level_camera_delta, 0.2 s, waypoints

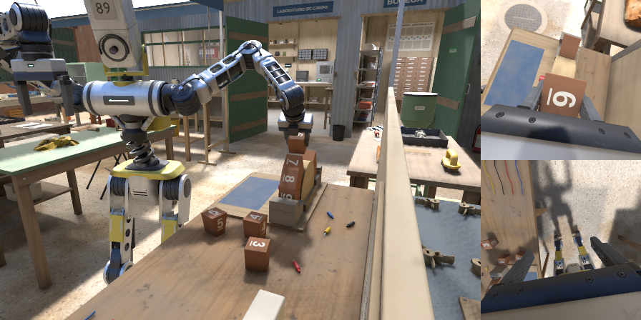R -476 98 747, 0 100 0, -98 0 20, 110. L 205 263 1064, 21 83 52, 93 0 -37, 58. Base. Camera 507, 0 30 96, 100 1 0

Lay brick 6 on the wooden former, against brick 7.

R499500500 L504524504501506499490 B499500500
